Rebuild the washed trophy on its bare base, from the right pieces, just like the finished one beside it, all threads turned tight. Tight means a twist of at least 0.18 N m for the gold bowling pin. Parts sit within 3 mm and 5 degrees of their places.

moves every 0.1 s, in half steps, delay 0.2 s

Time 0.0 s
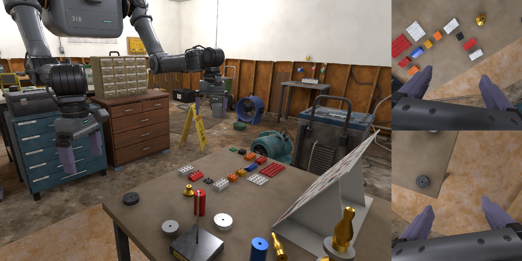C520 R429571389502600500476500403094e371519458 L519560472500600499400500501094e461515541

hold
B500500502
B500501508
B500501516
B500502524
B500503532
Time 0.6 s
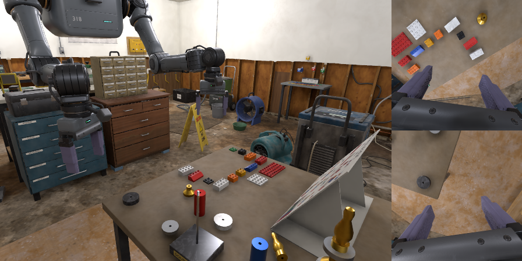C520 R433571390502600500479500402094e373518458 L521560476500600499400500499094e461515543

B500504540
B500505547
B501506553
B501508559
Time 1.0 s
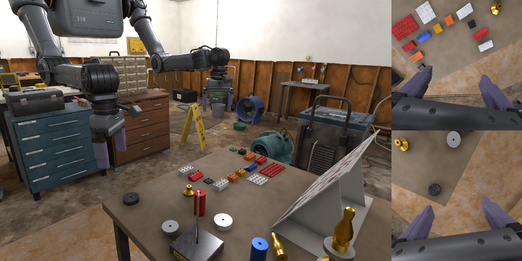C520 R452571399502600500490500400094e384518460 L529560494500600499401500487094e462515554

B502509564
B502510569
B503511573
B504512577
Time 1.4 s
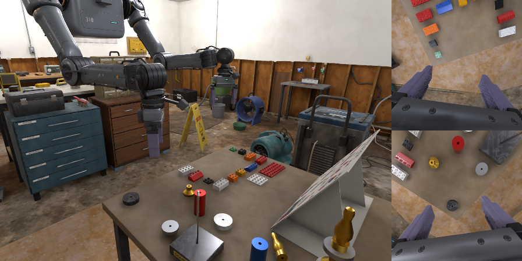C520 R481571419502600501510500400094e404518466 L539560527500600499405500468094e461515573

B506513579
B507514581
B508515582
B510515582
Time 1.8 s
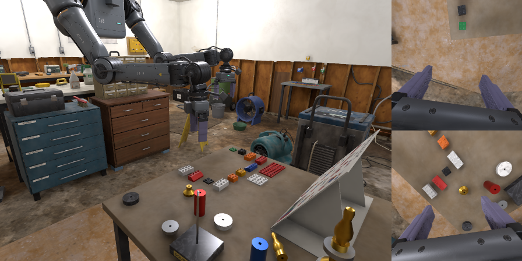C520 R514571451502600501533500406094e427518478 L543560570501600499415500447094e457515596

B511515581
B512514579
B513513577
B513512574
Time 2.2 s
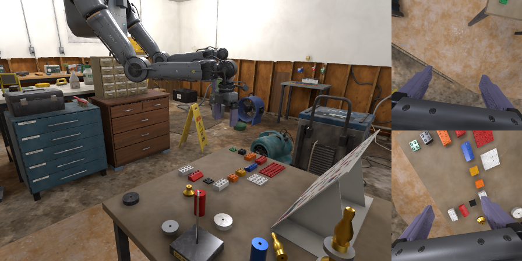C520 R541571493502600501556500417094e450518497 L540560615501600499431500427094e450515619

B513511571
B513510566
B513508561
B513507555
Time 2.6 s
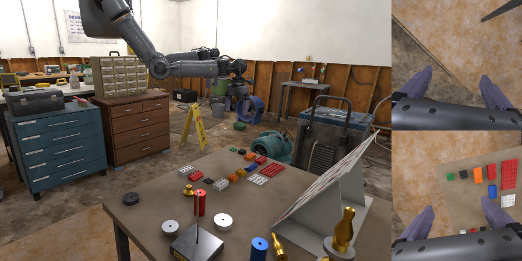C520 R557571532501600502572500431094e467518517 L529560652501600499449500414094e441515636

B512506549
B510505542
B508503535
B506502527
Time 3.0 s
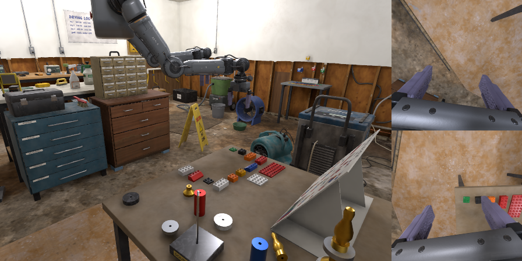C520 R564571564501600502583500444094e478518532 L517560677501600500464500407094e433515646

B505502519
B503501511
hold
hold
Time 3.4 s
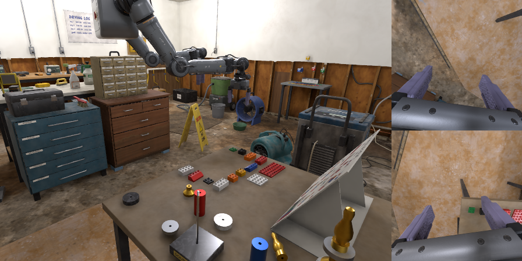C520 R566571574501600502585500448094e482518539 L513560684501600500468500405094e430515649

hold
hold
R496492475500504500470
R493484443498508499500
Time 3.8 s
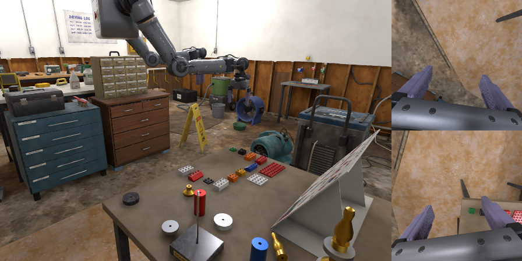C520 R565571573501600502585500448094e482519539 L513560684501600500468500405094e430515649

R492478417497512498500
R490472405497516498500
R488470396497522498500
R489472395495526497500
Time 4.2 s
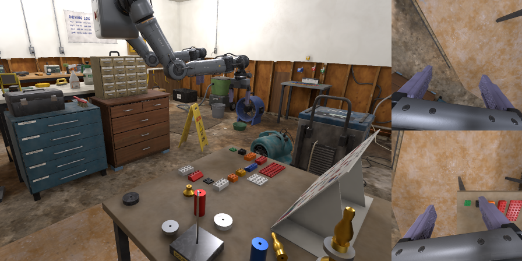C520 R563565554503600500579498439064e478523529 L513560684501600500468500405094e430515649

R488472396493526496500
R487472401493526496500
R491478419495522497500
R494484441497516498500
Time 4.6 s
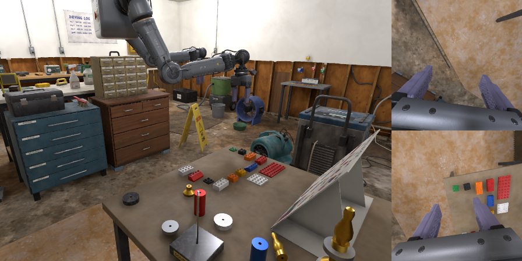C520 R561559532506600495565493425064e474525515 L513560684501600500468500405094e430515649

R497492469498510499500
R499498490
hold
hold
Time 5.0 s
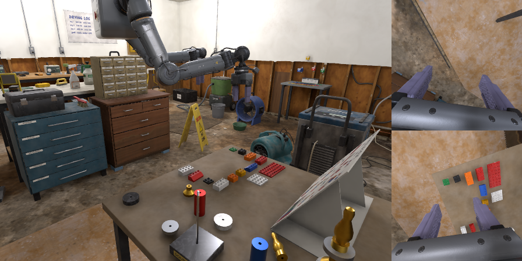C520 R560558526506600494561491421064e473525510 L513560684501600500468500405094e430515649

hold
R502500497500498500500
R503502490497496498500
R506504481493492496500
R510506471487488495500
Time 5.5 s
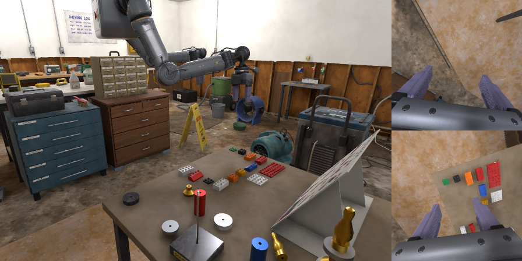C520 R560558525507599492562489423064e473525510 L513560684501600500468500405094e430515649

R515508462483484493500
R518510453479480493500
R518510444474476492500
R523508435471472490500
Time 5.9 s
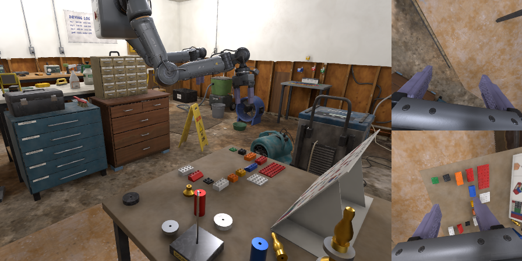C520 R564560516514597479571476434064e472524504 L513560684501600500468500405094e430515649

R524506429466466490500
R526504425463462493500
R528502419459458495500
R527500416454452497500e498468427
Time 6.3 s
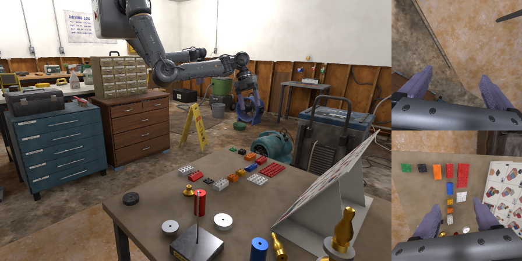C520 R569561502526589463582459459064e471521491 L513560684501600500468500405094e430515649

R527498416450448499500
R526496418448446503500
R526492418444442505500e495446424
R524492422441438510500e499440426
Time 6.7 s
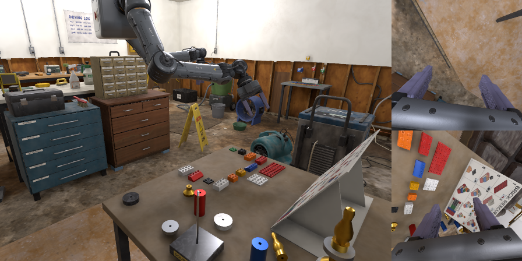C520 R575560481547569445587454517064e471513474 L513560684501600500468500405094e430515649

R521494427438436516500e499432428
R516494431435434518500e502426432
R510494434434434522500e506420437
R503498437431432528500e509412443
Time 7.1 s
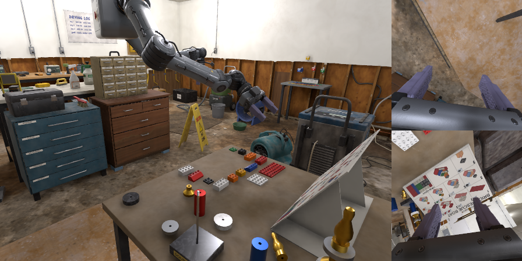C520 R579559467566550444572481567064e471498459 L513560684501600500468500405094e430515649

R498500439430432529500
R491504439431432532500
R484504440431432537500
R477502436432434539500
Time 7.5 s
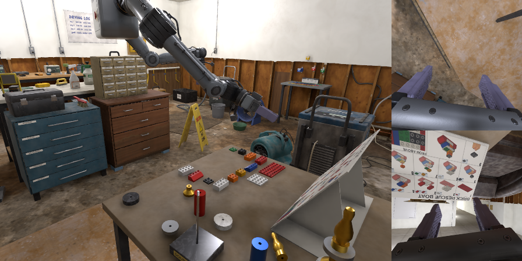C520 R579559454582541459527537589064e473478448 L513560684501600500468500405094e430515649

R470502435433436540500
R462498433435436541500
R457492430437438542500
R456486427440440544500
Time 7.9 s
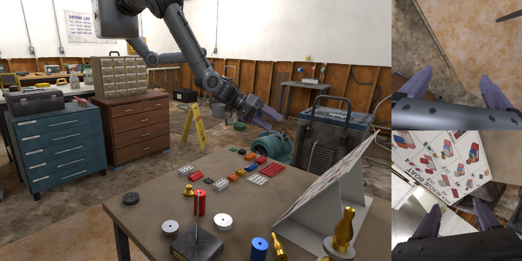C520 R572559439584550478469576557064e479456445 L513560684501600500468500405094e430515649

R455480426442442545500
R455470426445446545500
R455460429450448543500
R457452430455452543500
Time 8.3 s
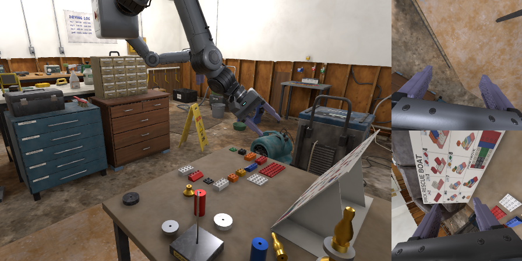C520 R562555423571569486430571499064e488437451 L513560684501600500468500405094e430515649

R460448433457456543500
R466442439461460540500
R471438446465464538500
R474438453469466535500
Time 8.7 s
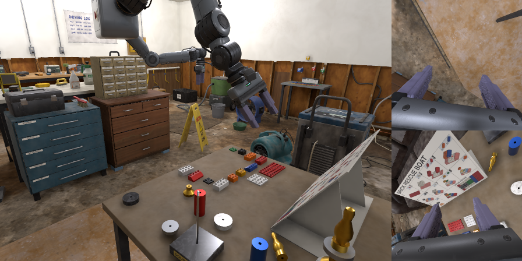C520 R552541407549585481421534449064e496424461 L513560684501600500468500405094e430515649

R477440459472470533500
R482442467476476530500
R486444471480478528500
R490450478483482522500
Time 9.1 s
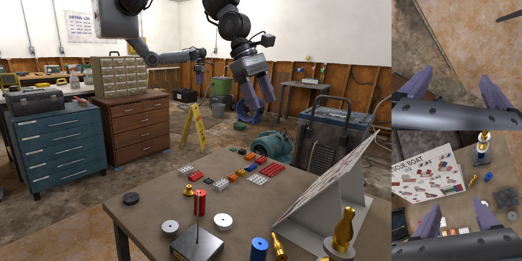C520 R548530400534590473428507431064e501417471 L513560684501600500468500405094e430515649

R491458483486486517500
R494468490489490515500
R496478491492494509500
R499488495496496507500
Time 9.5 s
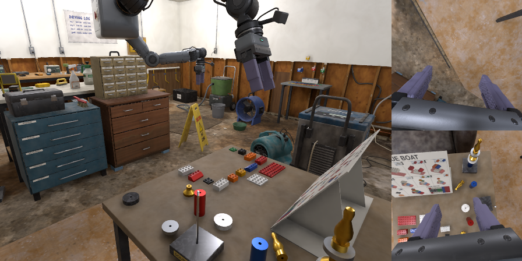C520 R546520396524591467437489423064e504414477 L513560684501600500468500405094e430515649

R498496499
hold
hold
R499494481500506496500
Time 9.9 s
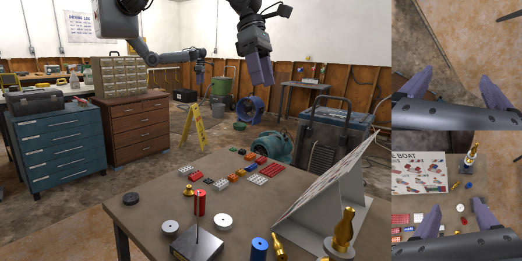C520 R546518395522591465439485422064e505414479 L513560684501600500468500405094e430515649

R497488457499510493500
R494480434500516491500
R492476422500520488500
R491474414501522487500
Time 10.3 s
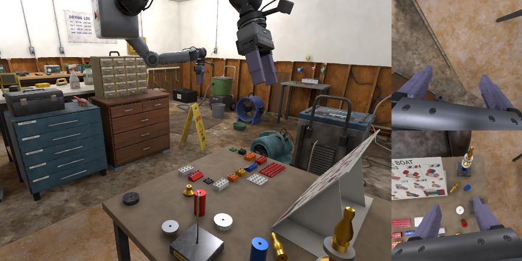C520 R545516387524590464433488427064e501415473 L513560684501600500468500405094e430515649

R490474412501522487500
R492476413500522488500
R493480420500520488500
R493486436499516490500
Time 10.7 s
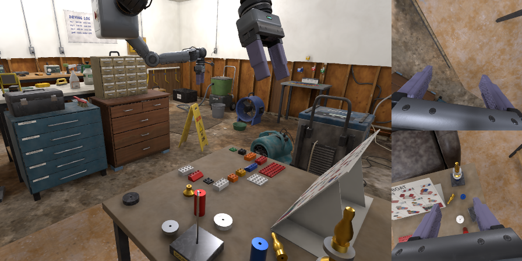C520 R543510368525588460421496439064e493421460 L513560684501600500468500405094e430515649

R494490453499510493500
R498494476
R499498493
hold
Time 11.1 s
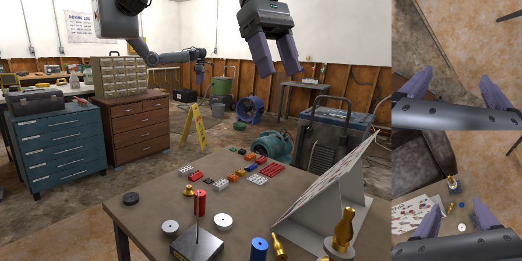C520 R542508357527587458416500446064e488427453 L513560684501600500468500405094e430515649

hold
hold
R500504500 L500504500
R500510500e503512502 L500510500e500510500
R500518500e503520502 L500518500e500520500
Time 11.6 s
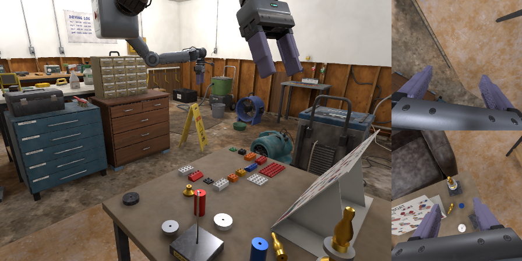C520 R542508357527587458416500446064e488427453 L513560684501600500468500405094e430515649

R500524500e502526501 L500524500e500528500
R500528500e500530500 L500530500e500532500
R500536500e500536500 L500536500e500538500
R500544500e500540500 L500542500e500540500
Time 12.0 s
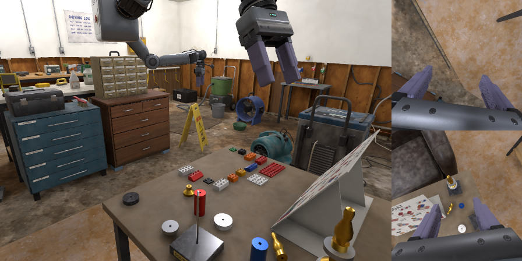C520 R542513357527587458416500446064e488433454 L513566684501600500469500405094e430521649

R500550500e501544498 L500548500e500540500
R500548500e501544498 L500550500e501540498
R500542500e500540500 L500544500e500540500
R500540500e500540500 L500540500e500540500
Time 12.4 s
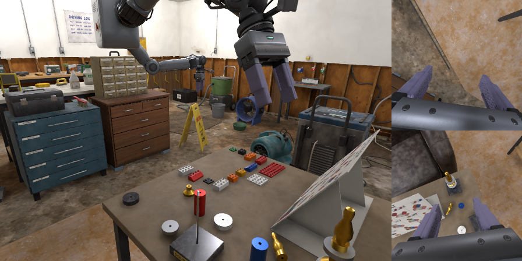C520 R542525357527587458416500446064e488442453 L513577684501600500469500405094e430529649

R500540500e500540500 L500540500e500540500
R500538500e500540500 L500538500e500540500
R500538500e500538500 L500538500e500540500
R500540500e500540500 L500540500e500540500
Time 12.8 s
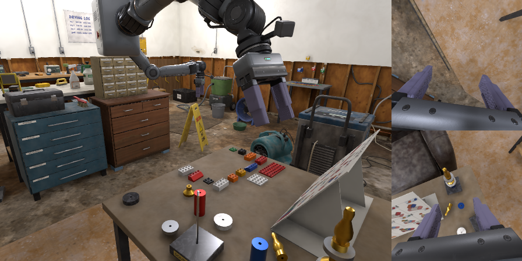C520 R542533357527587458416500446064e488451453 L513585684501600500468500405094e430538649

R500540500e500540500 L498540499e500540500
R500538500e500538500 L500538500e500540500
R500540500e500540500 L500540500e500540500
R500540500e500540500 L500540500e500540500
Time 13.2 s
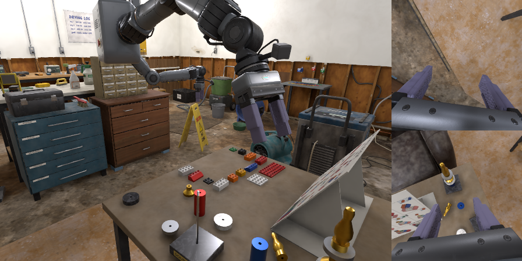C520 R542541357527587458416500446064e488460453 L513594684501600500469500405094e430547649

R500540500e500540500 L500538500e500540500
R502538501e500538500 L500538500e500540500
R502538501e500538500 L500538500e500540500
R500542500e500542500 L500542500e500540500
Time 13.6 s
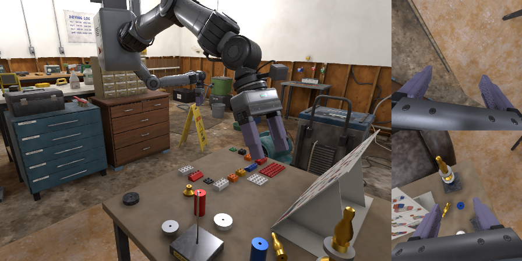C520 R542550357527587458416500446064e488469453 L513602684501600500469500405094e430556649

R498542499e500542500 L500542500e500540500
R498540499e500540500 L500540500e500540500
R500536500e500538500 L500536500e500540500
R502540501e500540500 L500540500e500540500
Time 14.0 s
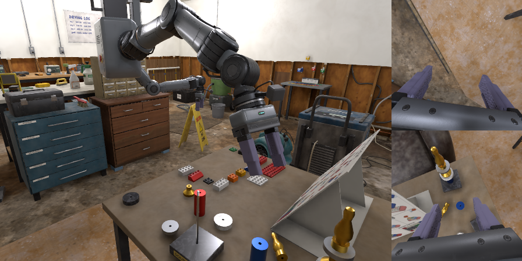C520 R542559357527587458416500446064e488478453 L513611684501600500468500405094e430565649

R500540500e500540500 L500540500e500540500
R500538500e500540500 L500538500e500540500
R500540500e500540500 L500540500e500540500
R500542500e500540500 L500542500e500540500
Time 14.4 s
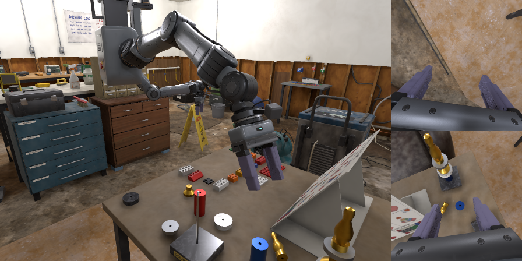C520 R542568357527587458416500446064e488487453 L513620684501600500468500405094e430574649

R500538500e500538500 L500538500e500540500
R500538500e500538500 L500538500e500540500
R500540500e500540500 L500542500e500540500
R500540500e500540500 L500540500e500540500
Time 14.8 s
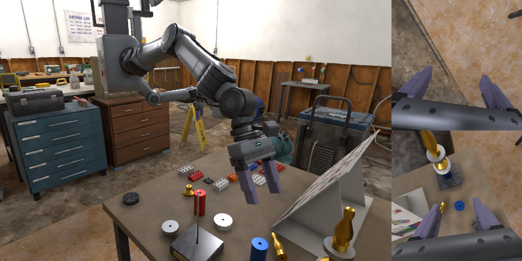C520 R542577357527587458416500446064e488495453 L513629684501600500468500405094e430582649

R500540500e500540500 L500538500e500540500
R500540500e500540500 L500540500e500540500
R500542500e500540500 L500542500e500540500
R500538500e500540500 L500538500e500540500
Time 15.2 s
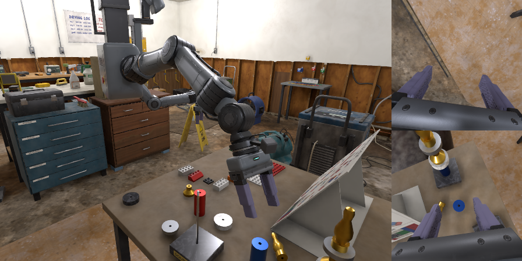C520 R542586357527587458416500446064e488504453 L513638684501600500469500405094e430591649

R500538500e502540501 L500538500e500540500
R500536500e502538501 L500536500e500540500
R500530500e499534502 L500530500e500540500
R500522500e499526502 L500522500e501532503
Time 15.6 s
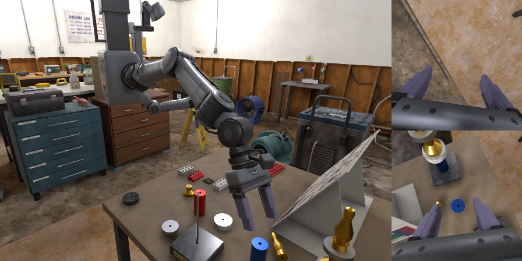C520 R542595357527587458416500446064e488513454 L513647684501600500468500405094e430600649

R500516500e500518500 L500516500e502520501
R500510500 L503508499e500508500
R500504500 L500504500
R500502500
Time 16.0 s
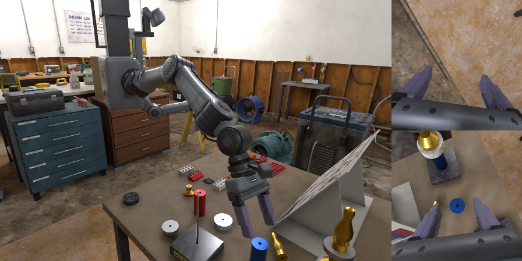C520 R542598357527587458416500446064e488517454 L513649684501600500468500405094e430605649

hold
hold
hold
R504524498
R505546496500502500500
